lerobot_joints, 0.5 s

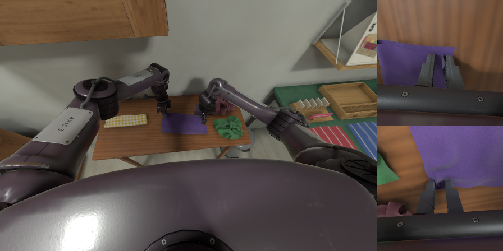R joints 45 28 -60 80 -76 -46 132, 511 -136 783, 17 -2 -99, 17 99 0, 16. L joints 75 2 -109 37 -74 10 28, 546 97 782, -17 3 -99, 97 -16 -17, 16. Torso joints 764. Base. Head -6 63. Camera 120 -7 1454, 45 -5 -89, -10 -99 0
{"right_j1.pos": 44.7, "right_j2.pos": 28.3, "right_j3.pos": -60.3, "right_j4.pos": 79.6, "right_j5.pos": -75.8, "right_j6.pos": -45.8, "right_j7.pos": 132.2, "right_grip.pos": 14, "left_j1.pos": 74.5, "left_j2.pos": 2.2, "left_j3.pos": -108.8, "left_j4.pos": 37.1, "left_j5.pos": -74.3, "left_j6.pos": 10.1, "left_j7.pos": 28.2, "left_grip.pos": 14, "t1.pos": 764.0, "forward.pos": 0.0, "left.pos": 0.0, "turn_left.pos": 0.0, "pan.pos": -5.8, "tilt.pos": 63.0}

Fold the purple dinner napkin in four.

{"right_j1.pos": 45.4, "right_j2.pos": 30.6, "right_j3.pos": -60.1, "right_j4.pos": 82.2, "right_j5.pos": -78.2, "right_j6.pos": -44.8, "right_j7.pos": 134.1, "right_grip.pos": 17, "left_j1.pos": 75.5, "left_j2.pos": -2.4, "left_j3.pos": -112.0, "left_j4.pos": 29.0, "left_j5.pos": -75.4, "left_j6.pos": 15.1, "left_j7.pos": 25.2, "left_grip.pos": 14, "t1.pos": 765.2, "forward.pos": 0.0, "left.pos": 0.2, "turn_left.pos": 0.0, "pan.pos": -5.8, "tilt.pos": 63.0}
